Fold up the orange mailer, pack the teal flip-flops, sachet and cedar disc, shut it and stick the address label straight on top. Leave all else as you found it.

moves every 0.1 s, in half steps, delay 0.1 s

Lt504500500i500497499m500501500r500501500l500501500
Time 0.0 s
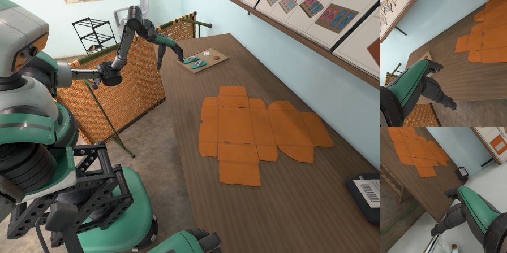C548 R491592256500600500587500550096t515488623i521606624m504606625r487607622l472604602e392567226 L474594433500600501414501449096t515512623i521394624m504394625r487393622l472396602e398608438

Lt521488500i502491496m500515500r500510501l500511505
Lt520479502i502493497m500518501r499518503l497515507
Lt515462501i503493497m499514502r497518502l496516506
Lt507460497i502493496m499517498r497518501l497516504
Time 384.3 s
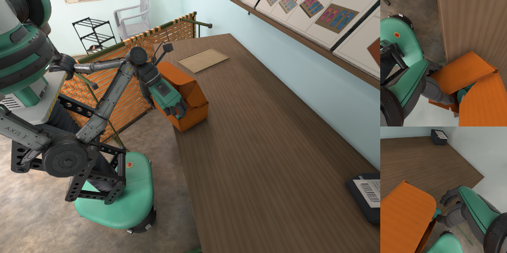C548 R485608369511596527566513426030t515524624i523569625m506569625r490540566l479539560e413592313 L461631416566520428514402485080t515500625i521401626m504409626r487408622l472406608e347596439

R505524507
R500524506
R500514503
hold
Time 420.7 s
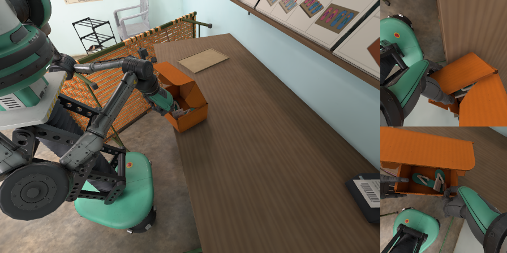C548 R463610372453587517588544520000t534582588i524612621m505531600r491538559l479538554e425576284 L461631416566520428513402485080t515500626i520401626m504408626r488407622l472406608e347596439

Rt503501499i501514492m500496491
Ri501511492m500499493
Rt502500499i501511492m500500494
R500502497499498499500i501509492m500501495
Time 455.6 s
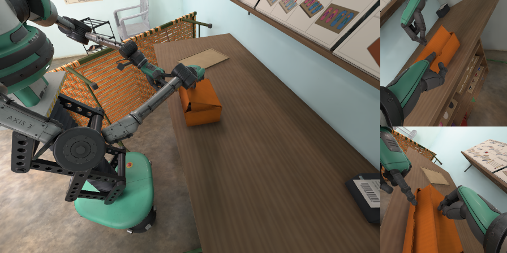C548 R499609406508594533522466592000t515556619i523547624m505540619r490543557l478542552e435576307 L458624422510599496407510536000t538417586i527352592m505459564r490462558l479463555e361573479

R493512499t504520487i495487493m499495497 L479522505495500490500
R493514499t503515491i496489494m500497498 L488526508497500492500i500502502
R491516498r499500500 L497528506
R493516499t505521486i496485492m499494496 L507528504500500497500
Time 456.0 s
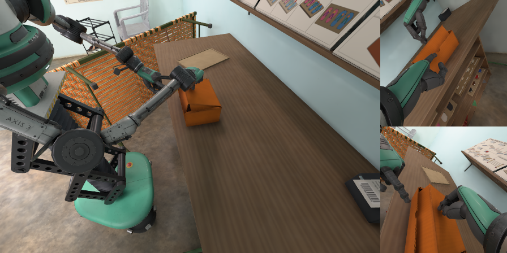C548 R497611406508594533522466591000t514556619i521547624m505539618r490543556l478541552e434577307 L454629423516598494408517536000t538417586i527356596m505459564r490462558l479463555e355572480

R494514500t507523484i498483491m499494497 L514526502
R494514500 L516522501501500501500
R493512499r500501499l500500499 L511512499
R493510499t505521486i495486493
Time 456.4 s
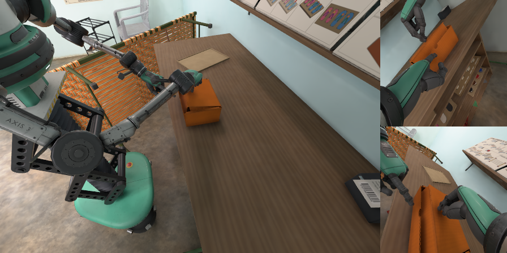C548 R496614406508594533522466591000t515557618i523546623m505540619r489542557l478541552e433578306 L457634423516598494408517536000t538417586i527356596m505459564r490462558l479463555e356574478

R496508499t504519487i496487493m499495497
R496508499t504517489i496488494m500496497
Rt503516490i496489494m500497498r500500501l501500501
Rt505521486i496486492m499494496
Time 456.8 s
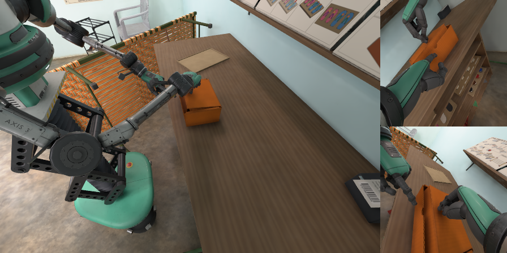C548 R495616405508594533522466591000t514557618i522546624m505539618r490543556l478541551e432579306 L457634423516598494408517536000t538417586i527356596m505459564r490462558l479463555e357575478

Rt506522485i496485492
Rr500500499
Rl500500499 L500500500
R497504500t505520487i495486493m499494497 L506500505500502500500
R496506499i495487493m499495497 L513498509
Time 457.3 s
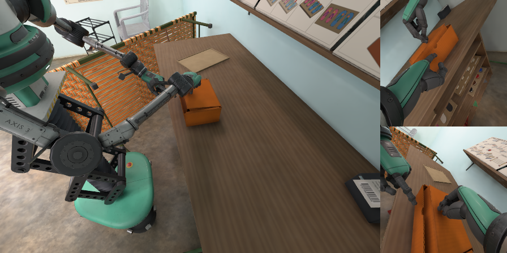C548 R495616405508594533522466591000t515557618i523546623m505539618r490543556l478541551e432579306 L457634423516599494408517536000t538417586i527356596m505459564r490462558l479463555e357575478

R493508499t504517489i496488494m500496498 L516498509499502499500
R493506499t503514492i496490495m500497499r500500501l500500501 L513500504
R493506499t503516490i496489494m500496498 L510500501
R493506499t505520486i496486492m499495496e500498494 L510498501
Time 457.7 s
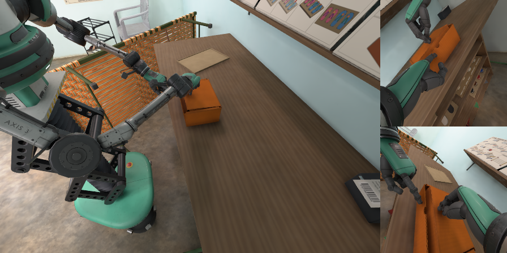C548 R494617405508594533522466591000t514557618i522546624m505539619r490543556l478541551e431580305 L460634425517598493409518537000t538417586i527356597m505459564r490462558l479463555e359574478

R494508500t506521486i496485492m499494496l501500500 L509498502
R497506500t506522485r500500499 L507500501i498499499
Rt505521486 Li498498498
Rt503516489i496489494m500496497 L503500500i497498497
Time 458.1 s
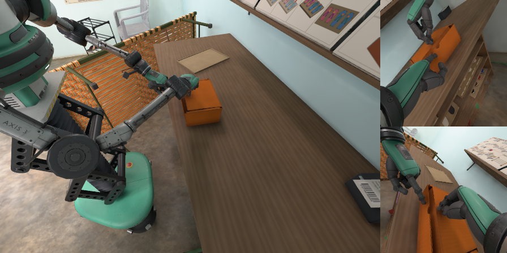C548 R493618405508594533522466591000t516558618i523545623m505539619r490543557l478541551e431580305 L462634425517598493409518537000t538417586i527357597m505459564r490462558l479463555e360574478

Rt503515491i496490495m500497498 Li498498497
Rt504518488i496487494m499495497r500500501
Rt506521485i496485492m499494496r499500500 Li500499499
Rr500500499 Li502500501
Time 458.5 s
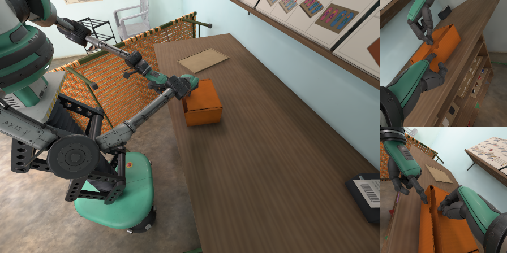C548 R493618405508594533522466591000t514558618i522546624m505539619r490543556l478541551e430580304 L462634425517598493409518537000t538417586i525356595m505459564r490462558l479463555e360574478

R500500500t504517489i496487493m500496498r500500499 Li503502503
Rt504517489 Li504502503
Rm500496497 Li501501502
Rt504517489i495489494 Li499500500
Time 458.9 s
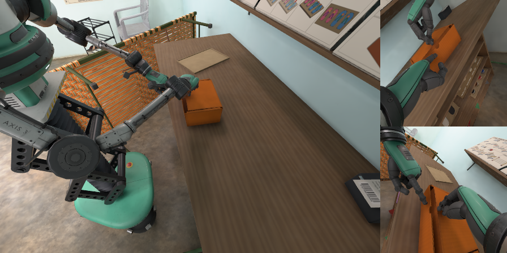C548 R493618405508594533522466591000t515558618i524545623m505539619r490543556l478541551e431580304 L462634425517598493409518537000t538417586i528357598m505459564r490462558l479463555e360574478

Rt504518488i495488494m499495497 Li498498498
Rt505520486i495488493m499494496 Li499496496
Rt504519487
Rt504515490i496488494m500497498 Li500499499
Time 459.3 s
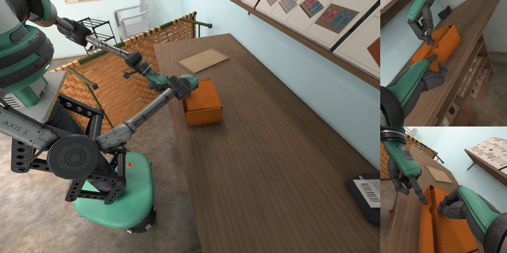C548 R493618405508594533522466591000t515558618i523546623m505539619r490543556l478541551e430580304 L462634425517598493409518537000t538417586i527356597m505459564r490462558l479463555e360574478

Rt504519487i496487493m499495497 Li500501501
R500498500i496486493
R507482501500506500500t504513492i497490495m500498499r500500502l500500501
R519462503500512500500t502497501i500500499m501508503r500497503l500499503
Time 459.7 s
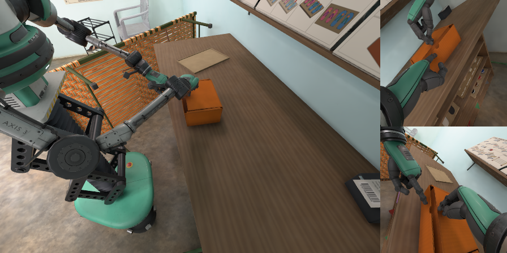C548 R493618405508594533523466591000t515559617i522546623m505539618r490543556l478541551e430580304 L462634425517598493409518537000t538417586i527356597m505459564r490462558l479463555e360574478

R536466508499522501500t500481506i501509501m501516506r500497506l501498507
R550482510496530502500t499478507i500511502m501517506r500499507l500499504
R559494512496528502500t499479507r500500506
R562498512497522500500l500500502
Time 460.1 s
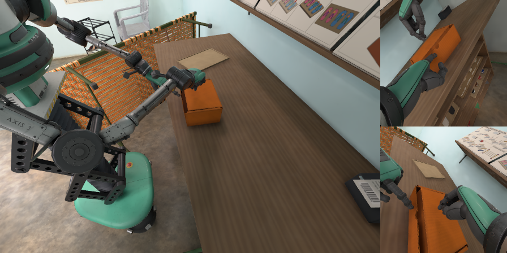C548 R502613406513595529539469587000t515558617i523548623m505542618r490540563l478540557e433578307 L462634425517598493409518537000t538417586i527356597m505459564r490462558l479463555e360574478

R563502511i501508503r500500502
R560508508
R546516506l501500501
R531524504
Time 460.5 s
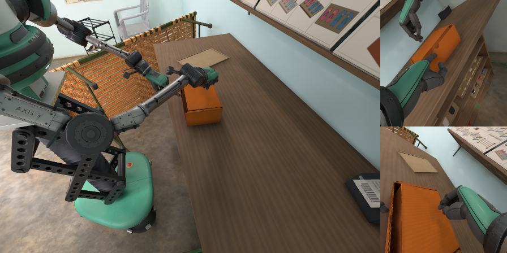C548 R515614408514595527545470584000t515558617i523549623m505542618r490540566l478540559e438574316 L462634425517598493409518537000t538417586i527356597m505459564r490462558l479463555e360574478

R516524501
R504518501
R500514500
R497510500
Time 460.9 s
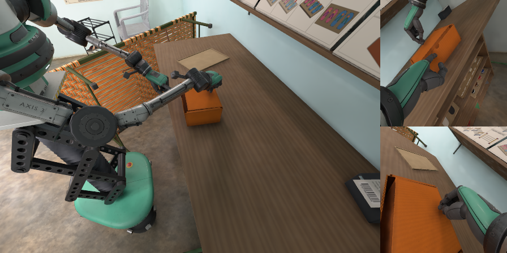C548 R518619409514595527544469584000t515558617i523549623m505542618r490540566l479540559e439573320 L462634425517598493409518537000t538417586i527356597m505459564r490462558l479463555e360574478

R494506500 L501500501
R491502498 L504500501
R490502496 L507498498
R490502499 L508498494i499500500
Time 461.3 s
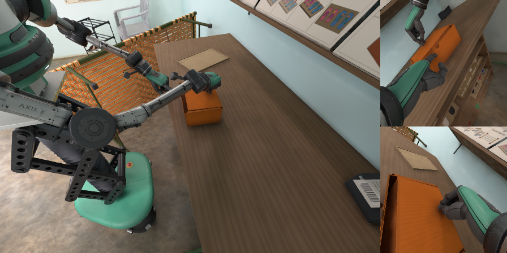C548 R516620409515595527545469584000t515558617i523549623m505542618r490540566l479540559e438574320 L463634425517598493409518537000t538417586i527357597m505459564r490462558l479463555e361574478

R490502499 L510500492
R491502498 L508500491i498499498
R494502497 L505500494i498498498
Li498497496
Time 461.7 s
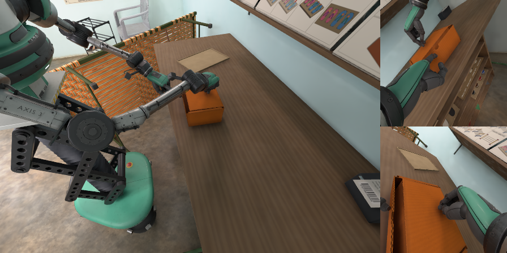C548 R515619408515595527545469584000t515558617i523549623m505542618r490540566l479540559e437575318 L464634423517598493409518537000t538417586i526358598m505459564r490462558l479463555e362576477

Li499496496
Li499496495
Li500496495
R500500500 L500496500i500496494
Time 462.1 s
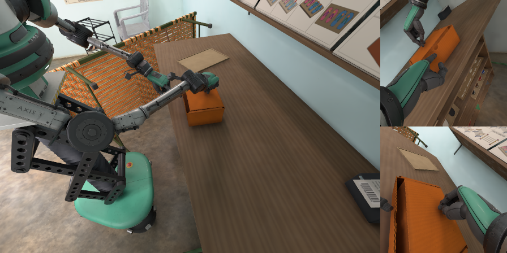C548 R514619408515595527545469584000t515558617i523549623m505542618r490540566l479540559e437575318 L464634423517598493409518538000t538417586i526355595m505459564r490462558l479463555e362576476

R500464497t500474507i502513502m501519507 L478482513i501496494
R501420490501502499500t500469507i501517502m501524507 L452462529i501496494
R505400467504508493500t500468508 L447444538498502496500
R508412440507516490500t500467509i502519504 L464430540495502490500i500500499
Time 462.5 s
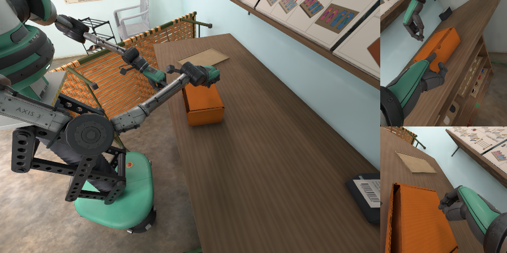C548 R515609407516595528545468583000t515557615i523550621m505544615r490540566l479540559e438574315 L458629427517598493409519537000t538417586i527353593m505459564r490462558l479463555e358571481

R515434414511524485500i502519505m501521510 L485422540492504488500i500500501
R519452401513528482500i502519505 L501420541492504485500
R521466395515532481500 L511420542492504482500i500501500
R521472393513534479500m501521510 L515422540491506484500i500503503
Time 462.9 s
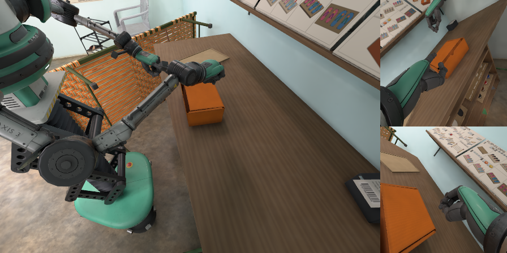C548 R519595388533590530555456571000t515557615i523550620m505544614r490540566l479540559e433576300 L456612436528595488413530539000t538417586i527354594m505459564r490462558l479463555e351555490

R521474393513534479500 L519420541492504485500
R521474395514534478500 L521422543492504485500
R519476404513532479500 L518432540494504486500
R518478417512528481500 L516440539494502489500
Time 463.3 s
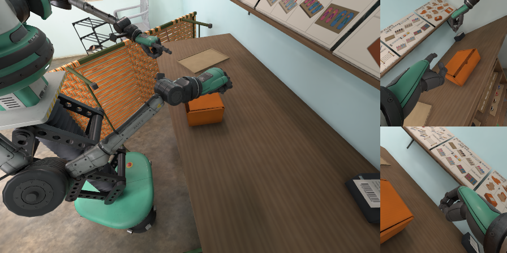C548 R524589365554580528562440551000t515557615i523550620m505544614r490540566l479540559e421582288 L460595444538590481419543540000t538417586i527357597m505459564r490462558l479463555e350539495

R517478424510526482500 L515446535495502490500
R517474424510528482500 L515446535497502492500
R517470424510530482500 L515444537497502492500
R517464418512532481500 L513442539495502490500
